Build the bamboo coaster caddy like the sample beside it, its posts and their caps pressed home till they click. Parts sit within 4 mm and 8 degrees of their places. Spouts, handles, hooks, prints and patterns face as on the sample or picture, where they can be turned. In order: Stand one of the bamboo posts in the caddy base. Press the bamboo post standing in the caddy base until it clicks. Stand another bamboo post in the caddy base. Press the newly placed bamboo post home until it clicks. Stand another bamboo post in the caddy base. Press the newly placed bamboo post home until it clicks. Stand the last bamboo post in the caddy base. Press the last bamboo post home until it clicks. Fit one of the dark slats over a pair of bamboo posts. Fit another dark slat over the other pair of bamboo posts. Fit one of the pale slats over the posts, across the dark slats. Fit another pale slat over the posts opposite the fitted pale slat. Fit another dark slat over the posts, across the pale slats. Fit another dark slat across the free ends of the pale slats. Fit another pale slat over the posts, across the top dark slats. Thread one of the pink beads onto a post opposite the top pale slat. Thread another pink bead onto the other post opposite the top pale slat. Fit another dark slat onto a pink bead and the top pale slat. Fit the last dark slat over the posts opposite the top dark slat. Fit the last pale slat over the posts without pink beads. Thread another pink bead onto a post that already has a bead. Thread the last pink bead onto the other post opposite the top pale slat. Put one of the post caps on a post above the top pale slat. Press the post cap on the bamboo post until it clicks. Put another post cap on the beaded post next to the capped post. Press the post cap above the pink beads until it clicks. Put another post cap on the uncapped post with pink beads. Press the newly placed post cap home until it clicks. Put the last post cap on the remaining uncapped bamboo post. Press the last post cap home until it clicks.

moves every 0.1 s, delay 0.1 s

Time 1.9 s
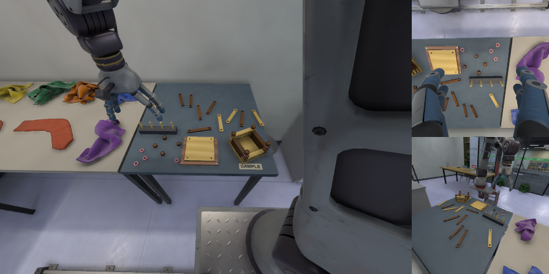C552 R444574333500600500400500501126t518426647i518574647m482574647r482426647e512475278 E501552

hold
B500505502
B500517505
B500532510
B501545514
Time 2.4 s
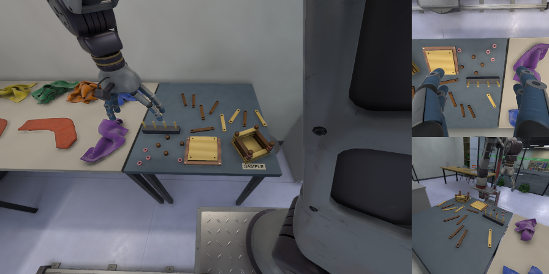C552 R441576333500600500400500501126t518426647i518574647m482574647r482426647e511476278 E501552

B501553517
B501554517
B502548515
B503537511
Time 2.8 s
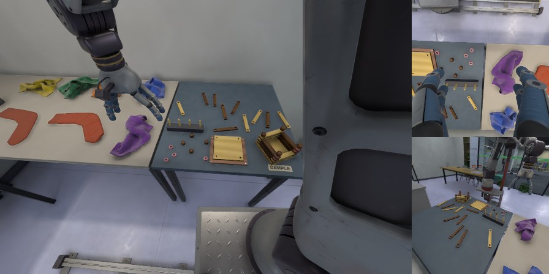C552 R442576330500600500400500500126t518426647i518574647m482574647r482426647e513476275 E501552

B502522507
hold
hold
hold
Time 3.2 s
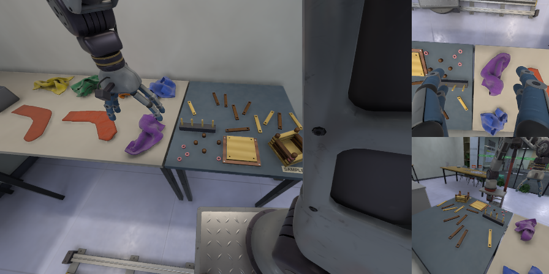C552 R444572329500600500400500501126t518426647i518574647m482574647r482426647e512473275 E501552

hold
hold
E499500
E486491
E460475
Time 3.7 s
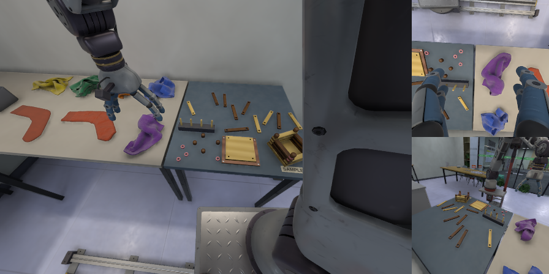C552 R443572329500600500400500500126t518426647i518574647m482574647r482426647e511473275 E501552

E434458
E423451
E434458
hold
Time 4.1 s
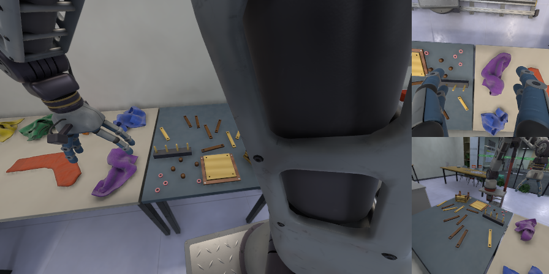C544 R422573315500600500402500478126t518426647i518574647m482574647r482426647e500473277 E486543

hold
hold
hold
hold
hold
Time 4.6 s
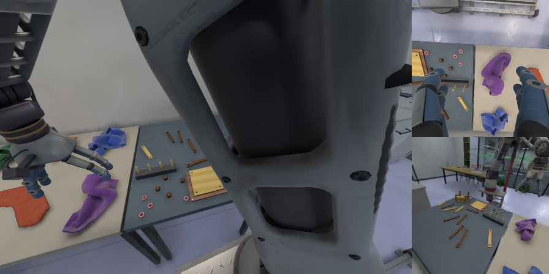C539 R411579305500600500406500465126t518426647i518574647m482574647r482426647e494479278 E480539

hold
R501498507500502500500t500503500i500497500m500497500r500503500
R502496516500505500500t500507500i500494500m500494500r500506500
R503493530500509500500t500509500i500491500m500491500r500509500
R504490541500512500500t500510500i500490500m500490500r500510500
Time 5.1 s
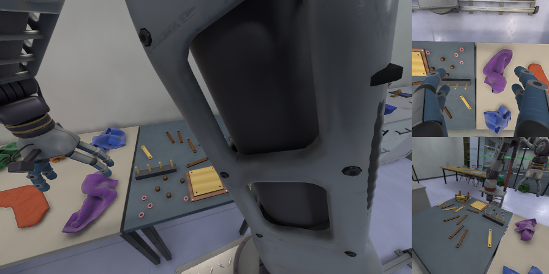C539 R412578310500600500405500470122t518431647i518569647m482569647r482431647e494479280 E480539

R505488549500514500500t500509500i500489500m500489500r500511500
R505487551501515500500t500507500i500489500m500489500r500511500
R505488551501516500500t500505500i500489500m500489500r500511500
R505488550500516500500t500505500i500489500m500489500r500511500
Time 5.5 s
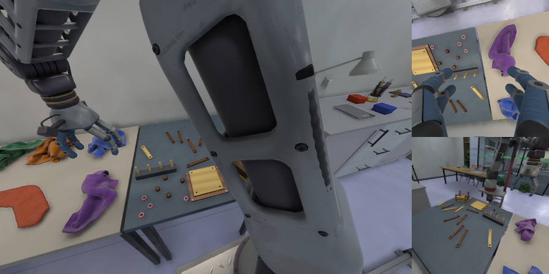C539 R414572331500600500400500491098t518442647i518556647m482556647r482444647e493481287 E480539

R505488549500515500500t500506500i500489500m500489500r500511500
R505489546501513499500t500507500i500489500m500489500r500511500
R504492534501510499500t500508500i500489500m500489500r500511500
R502495521501507500500t500509500i500489500m500489500r500511500
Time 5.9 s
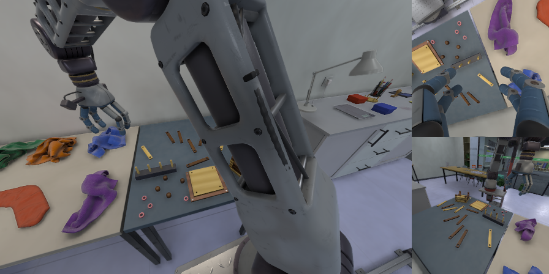C539 R416567353500600500401500514075t518451647i518542647m482542647r482458647e490486299 E480539

R501497510t500509500i500488500m500488500r500512500
Rt500509500i500488500m500488500r500512500
R500500500500500500500t500509500i500495500m500495500r500505500
Rt500509500i500495500m500495500r500505500
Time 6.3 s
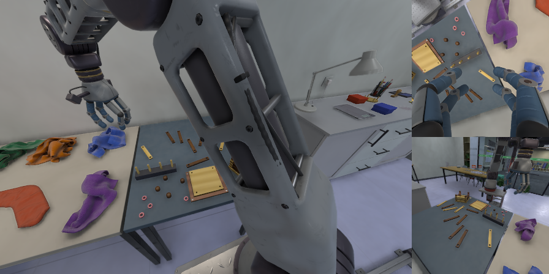C539 R416566356500600500401500517051t518462647i518529647m482529647r482471647e490487300 E480539

Rt500510500
Rt500503499i500493498m500493498r500507498
Rt500514496i500478493m500478493r500522493
Rt500503500i500500499m500500499r500500499
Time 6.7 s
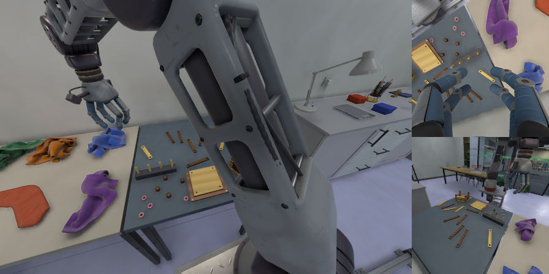C539 R416566356500600500401500517039t518469647i518525646m482525646r482475646e490487300 E480539

Rt500505500i500497500m500497500r500503500
Rt500497502i500511503m500511503r500489503
hold
R499503500
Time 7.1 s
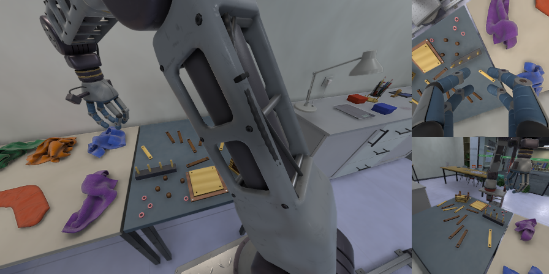C539 R416566356500600500401500517032t518474646i518522646m482522646r482478646e490487300 E480539

R499508501e500507502
R500513501e500513502
R500518501e501517502
R500521500e500518502
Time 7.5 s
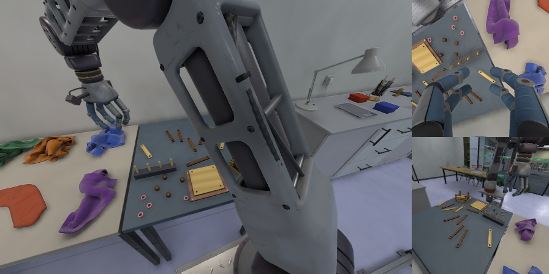C540 R419571352500600500401500517036t518474647i518526646m482526646r482474646e493490296 E480539

R500527501e499519503
R500526500e500519503
R500522500e500519502
R500520499e501519501
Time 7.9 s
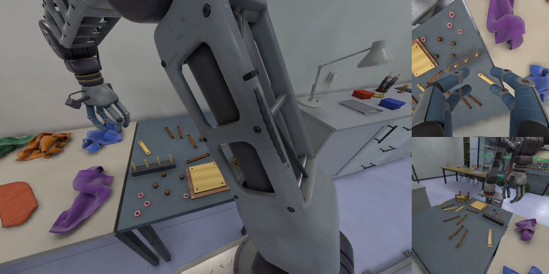C539 R417570350500600500401500517036t518474647i518526646m482526646r482474646e492486295 E480539

R500522499e500519501
R500521500e500519501
R500520500e500519501
R500521499e500519501
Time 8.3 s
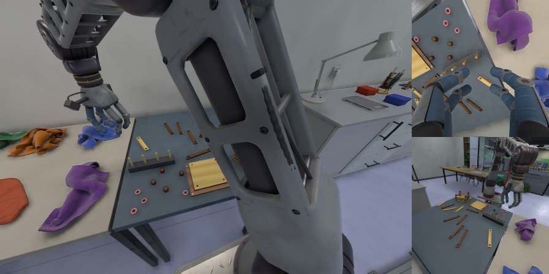C539 R419572352500600500401500517036t518474647i518526646m482526646r482474646e494487298 E480539

R500520499e500519501
R500519500e500519501
R500520500e500519501
R500520500e500519500
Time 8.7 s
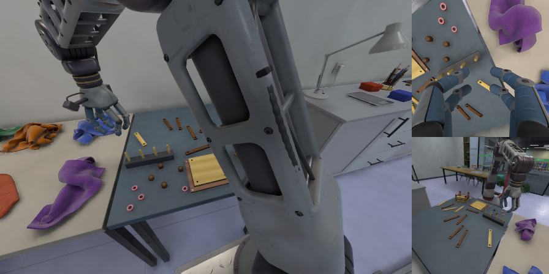C538 R419568349500600500401500517036t518474647i518526646m482526646r482474646e493483295 E480539

R500520499e500519500
R500520499e500520500
R500520500e500520500
R500519500e500520500
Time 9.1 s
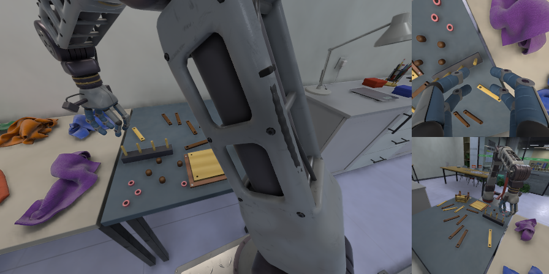C539 R420570350500600500401500517036t518474647i518526646m482526646r482474646e495484296 E480539

R500517500e501520500
R500514500e501520499
R500509500e501514499
hold
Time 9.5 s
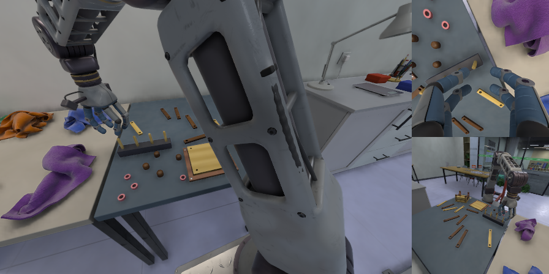C539 R417565343500600500401500517036t518474647i518526646m482526646r482474646e492481290 E480539

hold
hold
hold
hold
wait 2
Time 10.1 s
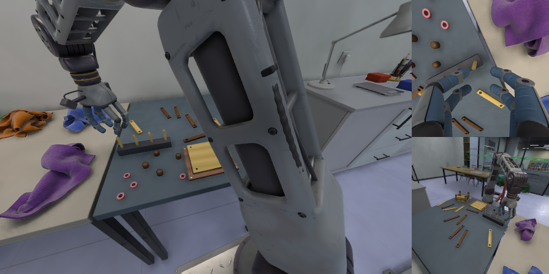C539 R417564343500600500401500517036t518474647i518526646m482526646r482474646e492481290 E480539

hold
R508507500t500504499i500497500m500497500r500503500
R514513500t500506499i500496500m500496500r500504500
R510515500t500505500i500496500m500496500r500504500
R503516500t500504500i500496500m500496500r500504500
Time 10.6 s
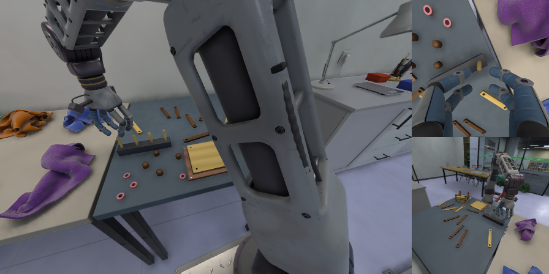C539 R421567343500600500401500517030t518478646i518523646m482523646r482477646e494480289 E480539

R500514500t500504500i500496500m500496500r500504500
R500511500t500504500i500496500m500496500r500504500
R500507500t500504500i500496500m500496500r500504500
R500505500t500504500i500496500m500496500r500504500
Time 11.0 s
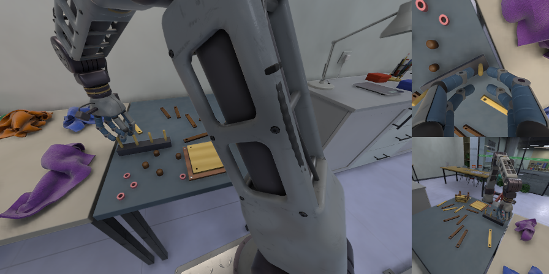C539 R421573343500600500401500517019t518483646i518518646m482518646r482482646e493481290 E480539

Rt500504500i500496500m500496500r500504500
Rt500504500i500496500m500496500r500504500
Rt500504500i500496500m500496500r500504500
Rt500504500i500496500m500496500r500504500
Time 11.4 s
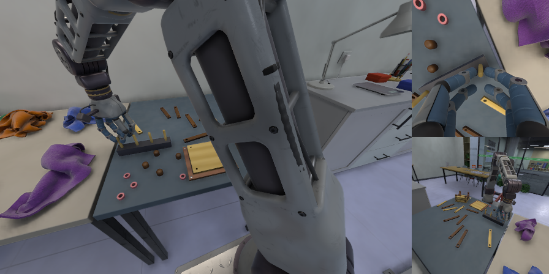C539 R421574343500600500401500517011t518487646i518514646m482514646r482486646e493481290 E480539

Rt500504500i500496500m500496500r500504500
Rt500502500i500498500m500496500r500504500
Rt500499500i500501500m500496500r500504500
Rm500496500r500504500
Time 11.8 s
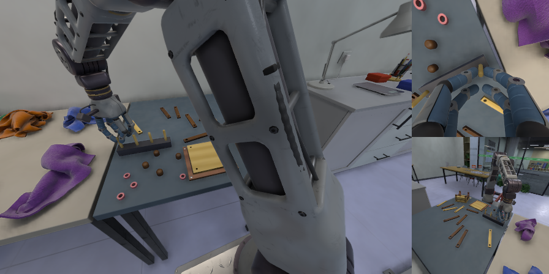C539 R421574343500600500401500517008t518489647i518513647m482509646r482491646e493481290 E480539

Rm500496500r500504500
Rt500501500i500498500m500499500r500501500
Rt500505498i500492497m500495497r500505497
Rt500501500i500498500m500498500r500502500
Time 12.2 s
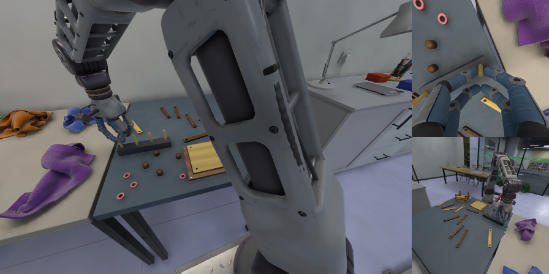C539 R421574343500600500401500517008t518489647i518513647m482507647r482493647e493481290 E480539

Rt500501499i500498499m500498499r500502499
R500499500t500505498i500493497m500493497r500507497
R500492500t500509496i500487494m500487494r500513494
R501483500t500510496i500485494m500485493r500515493
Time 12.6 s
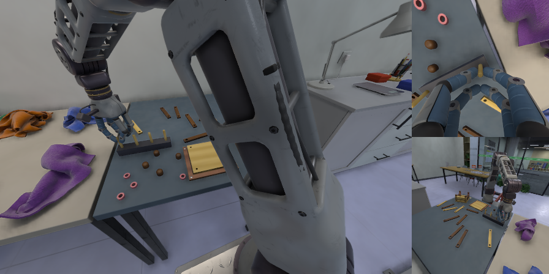C539 R421573343500600500401500517006t518490646i518511646m482506646r482494646e493481290 E480539

R505473500i500486494
R512469499
R528478496
R544491493
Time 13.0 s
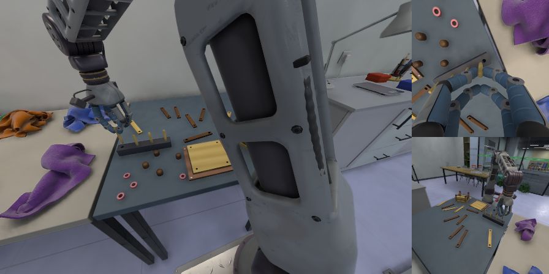C539 R427562342500600500401500517004t518490646i518511646m482505646r482495646e500477286 E480539

R553498491
R555500492
R555501492
R554501492
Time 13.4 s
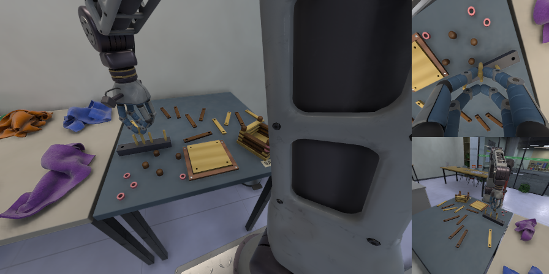C539 R448561339499600500401499517004t518490646i518511646m482505646r482495646e513471279 E480539

R554501492
R554501492
R554501491
R554501492
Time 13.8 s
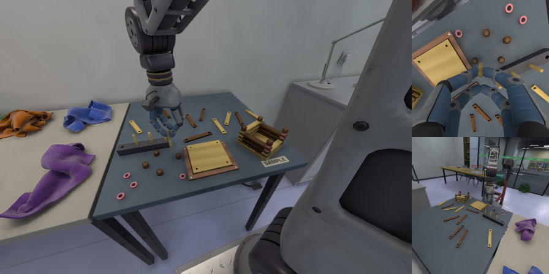C539 R475562335499600500401499517004t518490646i518511646m482505646r482495646e530467266 E480539

R554501492
R554501492
R555501492
R554501492
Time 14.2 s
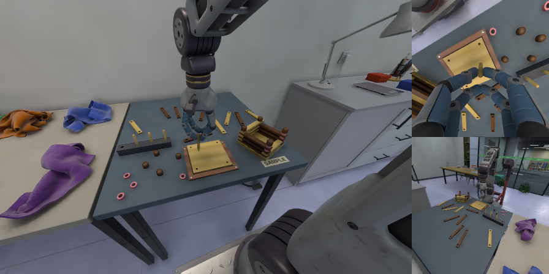C539 R495562332499600500401499517004t518490646i518511646m482505646r482495646e537466256 E480539

R550502492
R543504493
R528508496
R512511499
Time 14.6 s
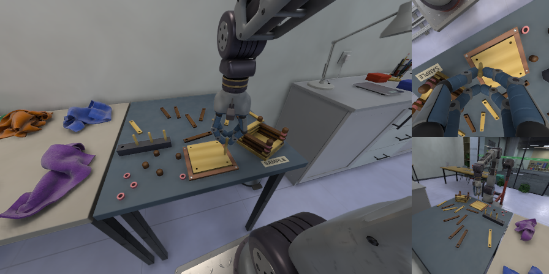C539 R516564329499600501402499517004t518490646i518511646m482505646r482495646e540467245 E480539

R503508500
R500503500
hold
hold
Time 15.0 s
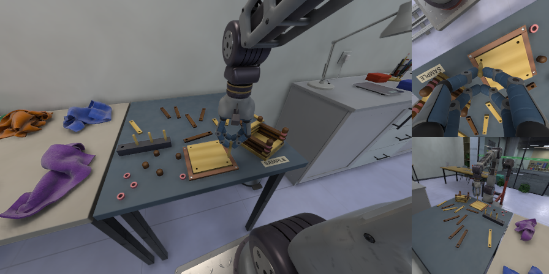C539 R517567329500600500401500517004t518490646i518511646m482505646r482495646e540467245 E480539

hold
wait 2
R500506499
R499512498499500501500
R499512499
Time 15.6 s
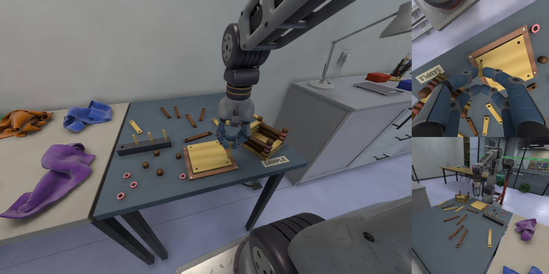C539 R517569329499600500401499517004t518490646i518511646m482505646r482495646e539467246 E480539

R500509500500500500500
R500508500
R500508499
R500505500
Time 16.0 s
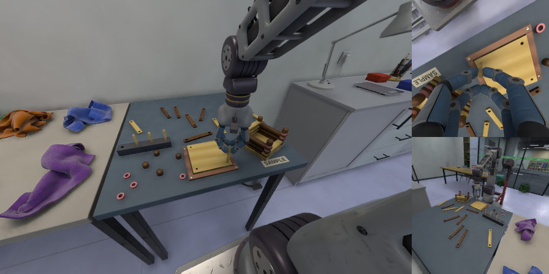C539 R517573329500600500401500517004t518490646i518511646m482505646r482495646e539467247 E480539

hold
R500500500
hold
Rt500507497i500490496m500490495r500510495
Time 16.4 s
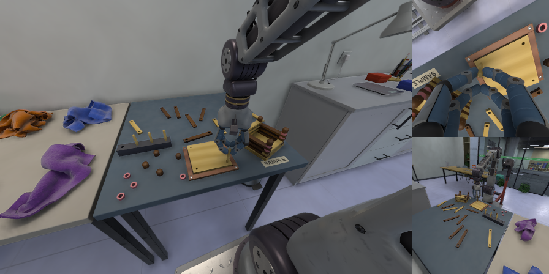C539 R517573329499600500401500517004t518490646i518511646m482505646r482495646e539467248 E480539

Rt500503499i500497499m500496499r500504499
Rt500499500i500501500m500501500r500499500
hold
Rt500499500
Rt500499500i500501500m500501500r500499500
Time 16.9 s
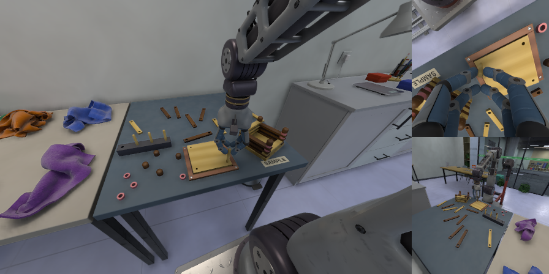C539 R517573329499600500401500517008t518489646i518513646m482507646r482493646e539467248 E480539

Rt500497500i500503500m500503500r500497500
Rt500494500i500507500m500508500r500492500
Ri500505500m500508500r500492500
Rt500497500m500507500r500493500
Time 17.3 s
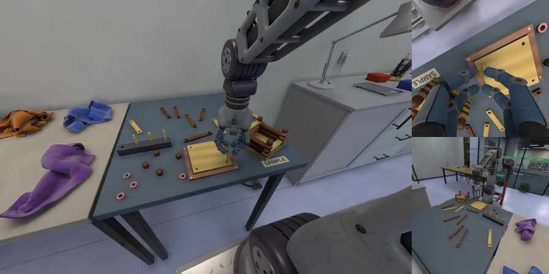C539 R517573329499600500401500517018t518484646i518517646m482513646r482487646e539467248 E480539

Ri500500501
Ri500499500
Ri500499500
hold
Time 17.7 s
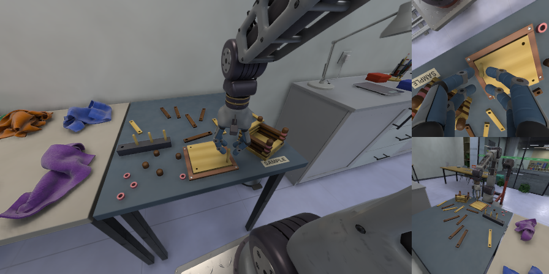C539 R517573329499600500401500517019t518483646i518517647m482517646r482483646e539467248 E480539

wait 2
R499489500t500503500i500497500m500497500r500503500
R499479501t500505500i500495500m500496500r500504500
R499483501
R500494500t500505500i500495500m500496500r500504500
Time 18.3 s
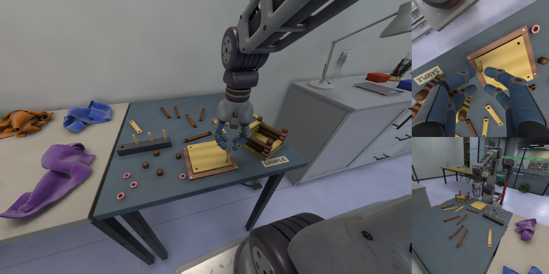C539 R517568329499600500401499517012t518486646i518515647m482514646r482486646e539467246 E480539

Rt500505500i500495500m500496500r500504500
R500501500i500495500m500496500r500504500
R500503500t500505500i500495500m500496500r500504500
R500503500t500505500i500495500m500496500r500504500
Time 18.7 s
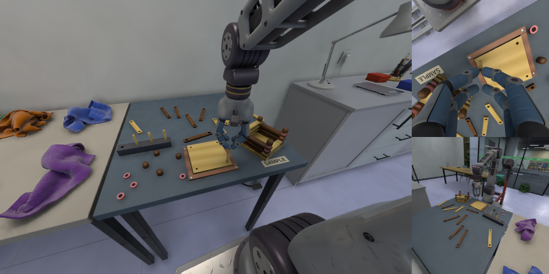C539 R516567329499600500401499517002t518492646i518509647m482510646r482490646e540467245 E480539

R500504500i500496500m500496500r500504500
R500506500m500496500r500504500
R500508500t500506497i500490495m500492496r500508496
R500510500
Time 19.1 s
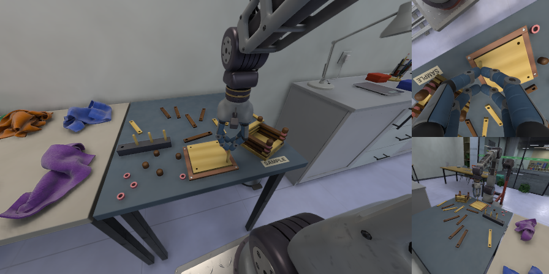C539 R516569329499600500401499517000t518495647i518507647m482507647r482493647e539467246 E480539

R500513500
R500514499
R500514499
hold
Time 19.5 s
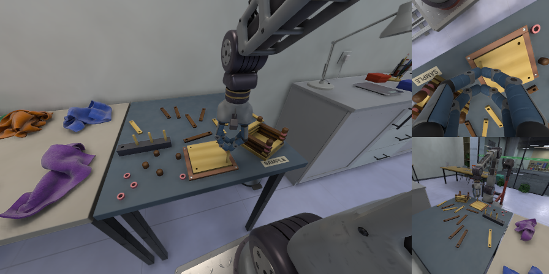C539 R516570329499600499401499517000t518496645i518508646m482506645r482494645e539467247 E480539

hold
R500499499i500489497
R499487500t500499501i500495499m500499499r500501499
R491486504502503499500t500490501i500506500m500507500r500493500
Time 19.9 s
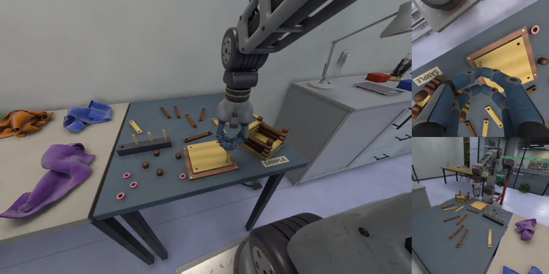C539 R516568329499600499401499517000t518496646i518506646m482506645r482494645e539467247 E480539

R480491509501507500500t500485501i500513500m500513501r500487501
R467496514500511500500i500513500m500513501r500487501
R458497518500514500500t500492500
R453497520500515500500t500497500
